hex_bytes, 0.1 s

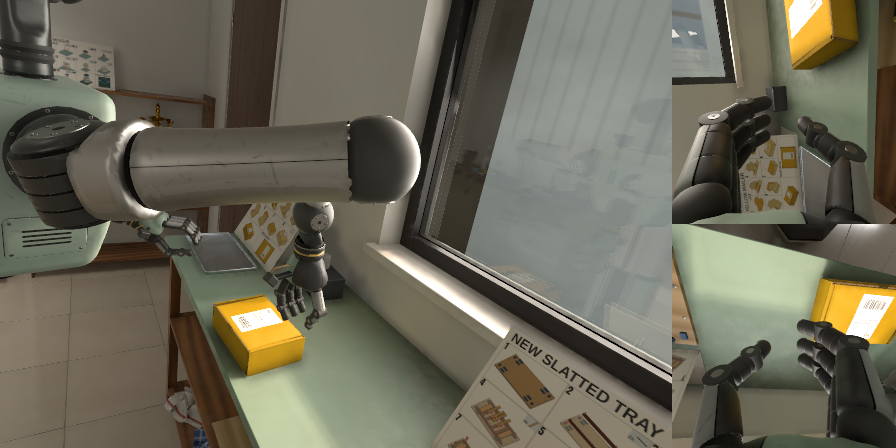R -3 455 756, 2 99 12, -71 -7 70, 30, tips 0 -25 145, 23 24 147, 0 23 147, -23 24 147. L -341 475 1083, 90 42 12, -41 91 -5, 30, tips 0 25 145, 23 -22 146, 0 -23 147, -23 -23 146. Base. Camera 669, 5 31 95, 99 -15 0

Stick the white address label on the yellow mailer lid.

done
